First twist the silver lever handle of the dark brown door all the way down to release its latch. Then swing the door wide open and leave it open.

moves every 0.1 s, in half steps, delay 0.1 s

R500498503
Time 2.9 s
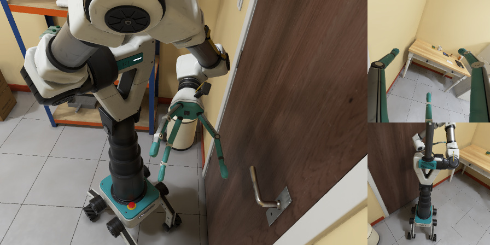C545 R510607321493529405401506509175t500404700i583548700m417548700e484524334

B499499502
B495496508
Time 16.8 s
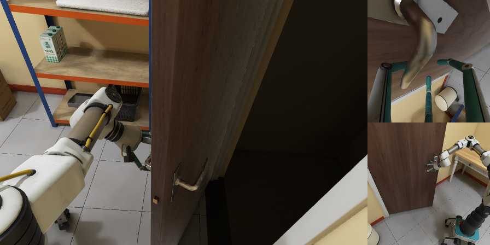C545 R503659368573566515433567532054t500465700i529517700m472516700e451579274

R475466496
R475452487
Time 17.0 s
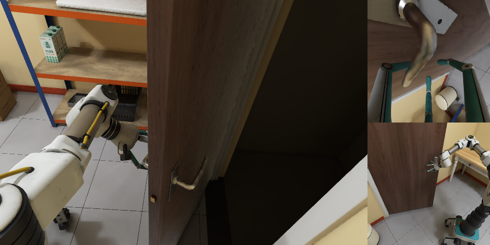C545 R501657368573566514433567533053t500466700i529517700m472516700e450578274

R472436480
R466424474e479478458
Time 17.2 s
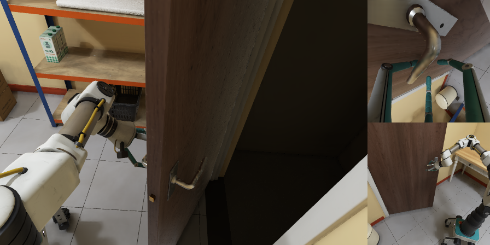C545 R499652366573566514433567533053t500466700i529517700m472516700e449577271

R458410473500498500500e473474449
R447400470500496500500e468474443
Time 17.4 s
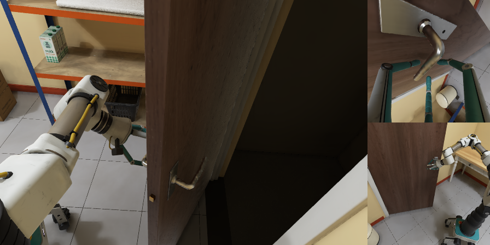C545 R496646364573566515433567533053t500466700i529517700m472516700e447575268

R432398462503492503500e458482425
R420404448504486505500e444500400
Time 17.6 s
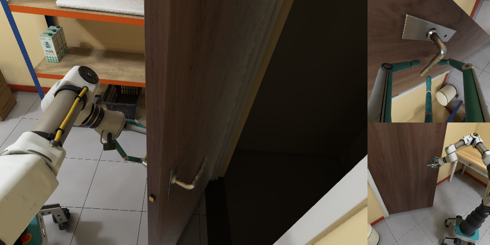C545 R492637362573567516432566532053t500466700i529517700m472516700e445572263

R415416431507478505500e421526367
R416428411508474506500
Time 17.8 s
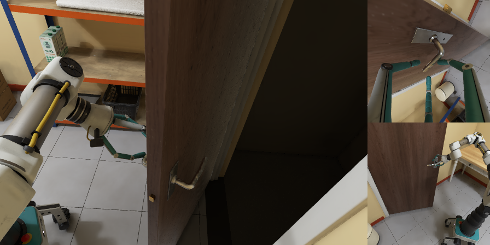C545 R485630357571567521430565529054t500466700i529517700m472516700e439573253

R426442395508470506500
R438452381509468508500
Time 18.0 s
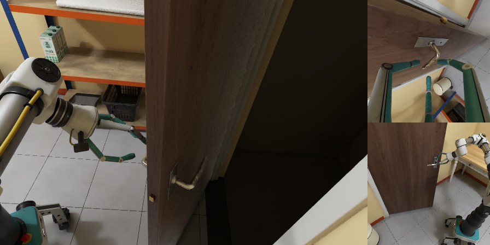C545 R478625349568568528426563525054t500466700i529517700m472516700e430579240

R461460371509466508500
R482466364511462509500e322656385
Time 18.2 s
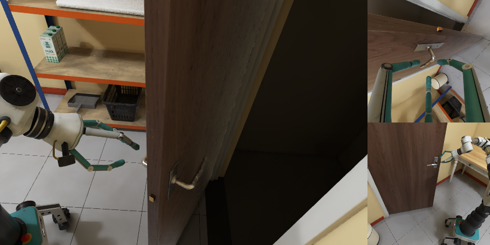C545 R474622339563569536423561520054t500466700i529517700m472516700e417590227

R510470363512458511500e341642422
R532476367512456511500e373612452
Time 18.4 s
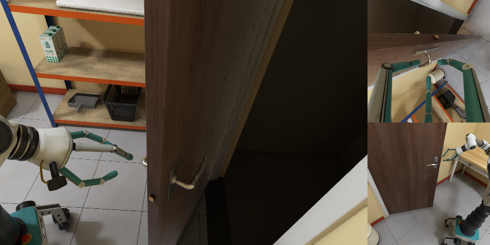C545 R473619329556569545419558513054t500466700i529517700m472516700e404602220

R558480375513454512500e421574477
R577482384514454509500e469538495
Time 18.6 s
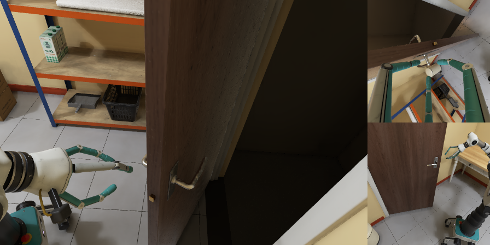C545 R477618319547569554416554504054t500466700i529517700m472516700e396609217

R597484396514454509500
R611486411512456508500
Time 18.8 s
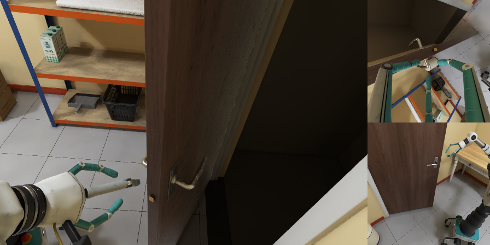C545 R484617310537568563414551495054t500466700i529517700m472516700e395611217

R624486428512458508500
R632486447511462509500
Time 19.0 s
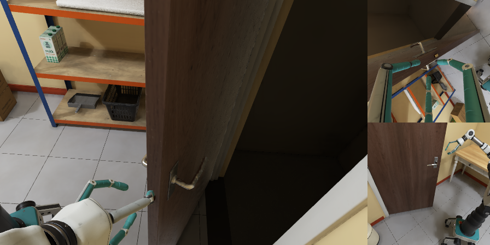C545 R493616304527567569414549486054t500466700i529517700m472516700e401606219

R638486475509464508500
R636488503508468506500
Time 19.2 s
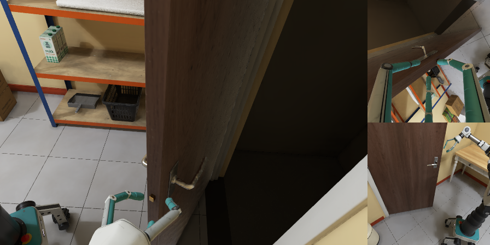C545 R503615301517565574414547478054t500466700i529517700m472516700e410598223

R622490542508474503500
R603492575507480502500
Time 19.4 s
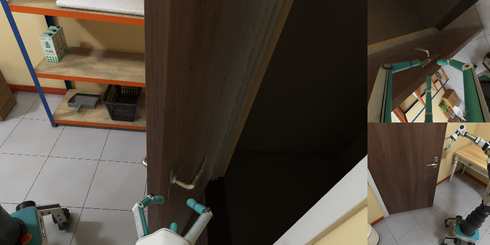C545 R514614302508564577416545472054t500466700i529517700m472516700e421589230

R576496596504484502500
R553498603503488500500
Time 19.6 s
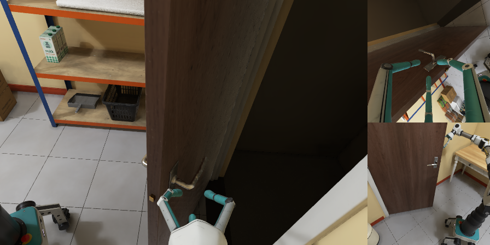C545 R521614309504562578417545468054t500466700i529517700m472516700e430584239

R535498597501492502500
R523498584
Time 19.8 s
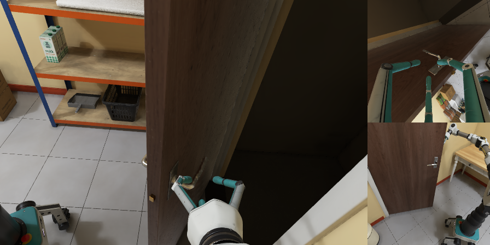C545 R525614318501562579418545465054t500466700i529517700m472516700e435582245

R513496558502498499500
R504498531
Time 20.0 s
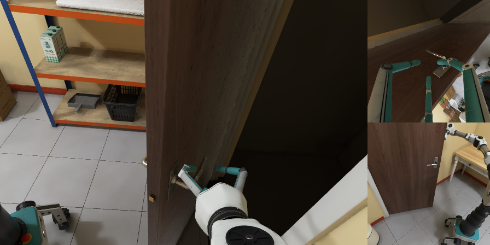C545 R527614324500562579418545465054t500466700i529517700m472516700e438581249

hold
R494496502500500500500
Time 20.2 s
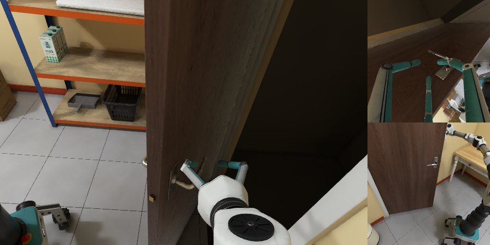C545 R527614325500561579418545465054t500466700i529517700m472516700e438581249

hold
hold
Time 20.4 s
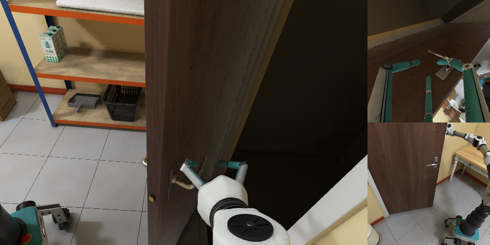C545 R527614325500561579418545465054t500466700i529517700m472516700e438581249

hold
R488498505
R480498510
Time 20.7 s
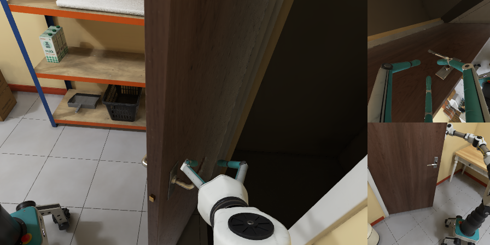C545 R527614325500562579418545465054t500466700i529517700m472516700e438581249

R465496518
R452496518
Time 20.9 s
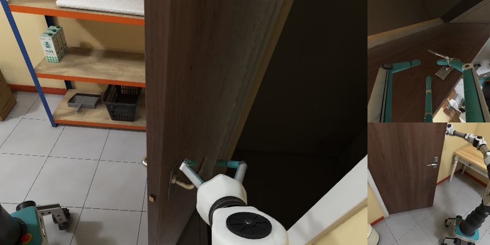C545 R525614326500562579418545465054t500466700i529517700m472516700e437581248

R436496524
R425498526
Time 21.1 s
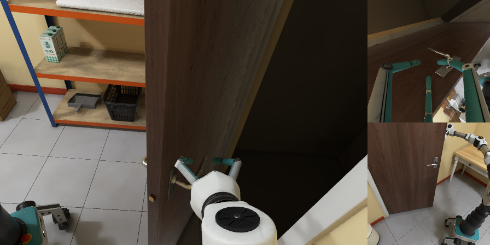C545 R522614328500562579418545465054t500466700i529517700m472516700e434582244

R410496534
R398496542
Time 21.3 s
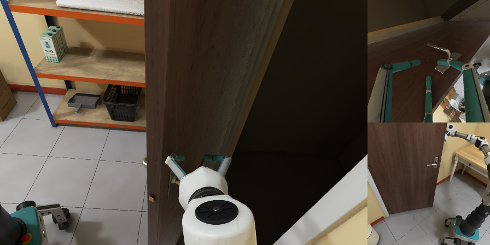C545 R516614329501562579418545465050t500466700i529517700m476512699e431584240

R380496555497498500500m494507501
R370496561m493509501
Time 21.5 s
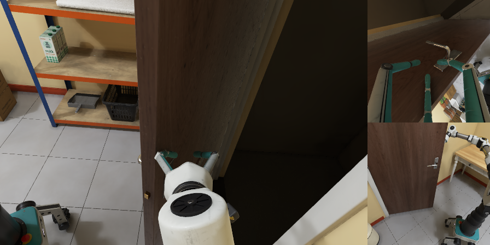C545 R509614333500562579418545465050t500466700i529517700m476511699e427586236

R368496565m493508500
R369498570m494506500
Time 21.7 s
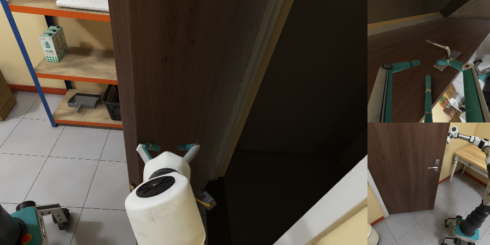C545 R498614338500563578418545464053t500466700i529517700m473516700e423588232

R372496576m496503500
R375498579m500499500
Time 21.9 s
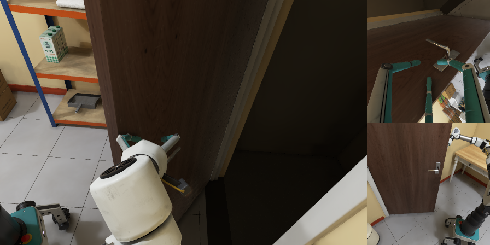C545 R488614343500563578418545464056t500466700i529517700m469520699e421590230

R376496583500498500500m501498500
R378498586m501498500
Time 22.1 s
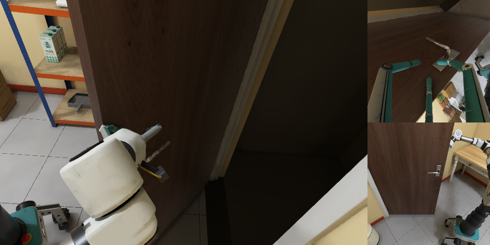C545 R478614350500563578418545464056t500466700i529517700m469519700e419591229

R381496592497498500500m501499500
R383498595
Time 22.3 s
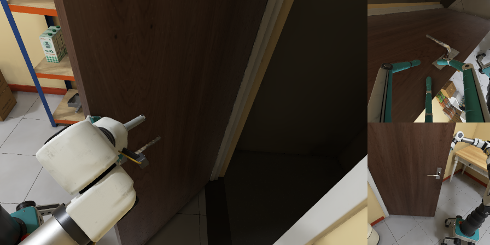C545 R468614357500563578418545464054t500466700i529517700m471516699e420590229

R387496599
R390498602
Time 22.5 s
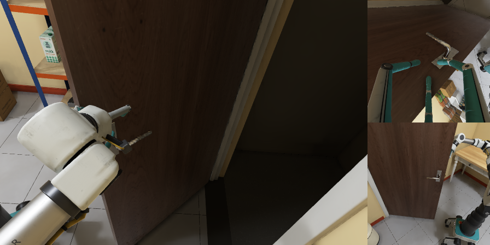C545 R459614364500564577418544463053t500466700i529517700m472516699e423588232

R394496604
R397498607
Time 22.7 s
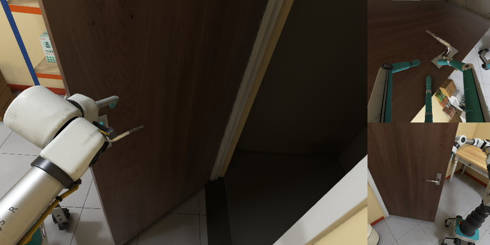C545 R450614373500564577418544463053t500466700i529517700m473516699e427586235

R401498609498500501500e550418565
R404498612m497502501
